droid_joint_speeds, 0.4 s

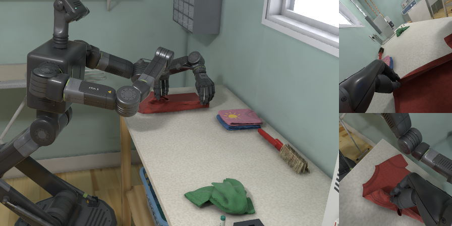R joints 84 -1 -62 77 85 -92 -32, 445 120 932, 5 -18 -98, -28 94 -18, 0, tips 14 35 125, 22 47 125, 4 49 126, -13 47 122, -28 49 109. L joints 69 23 -26 58 81 -81 -53, 655 166 903, 11 -26 -96, -37 89 -28, 0, tips 14 -39 125, 21 -54 127, 5 -53 126, -12 -47 122, -28 -49 109. Torso joints 215. Base. Camera 677 -1661 1638, -9 91 -40, 99 11 3

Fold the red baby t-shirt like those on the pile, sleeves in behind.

[0.08, -0.02, -0.14, -0.03, 0.05, 0.08, 0.06, 1.00, 0.000, 0.000, 0.000, 0.000, 0.000, 0.000, 0.000, 0.000, 0.000, 0.000, 0.000, 0.000, 0.000, 0.000, 0.000, -0.09, 0.05, 0.14, 0.02, 0.15, 0.03, -0.11, 1.00, 0.000, 0.000, 0.000, 0.000, 0.000, 0.000, 0.000, 0.000, 0.000, 0.000, 0.000, 0.000, 0.000, 0.000, 0.000, -0.001, 0.000, 0.000, 0.000]
